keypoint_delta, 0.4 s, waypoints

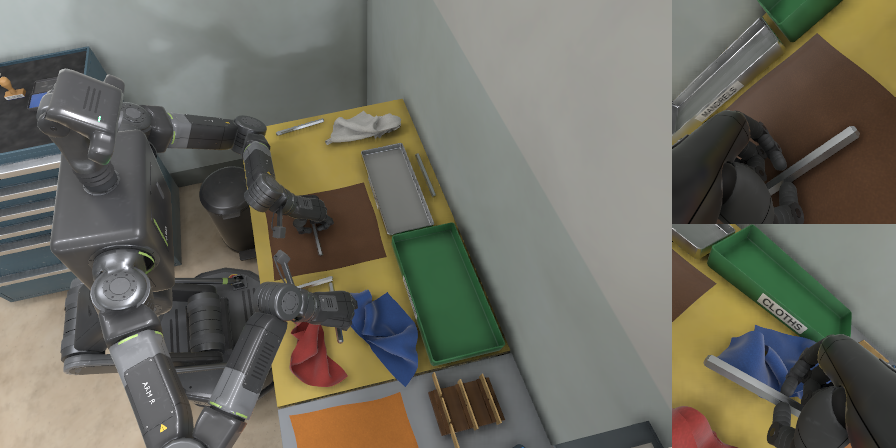R -54 955 333, 0 100 0, 98 0 21, 1, tips 18 34 106, 18 57 108, 7 45 63, -10 43 56, -22 42 51. L -118 1037 606, 0 100 0, -98 0 -21, 7, tips 18 -31 107, 18 -60 108, 6 -45 63, -10 -43 56, -22 -42 51. Base. Camera 1037, -5 86 52, 100 6 0

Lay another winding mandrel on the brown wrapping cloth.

R500500500504500501496500499t500505497i501494497m500500500r500500500l500500500 L500500500495499499504499501t499503500i499494500m500502510r500504507l501503507 B500500500
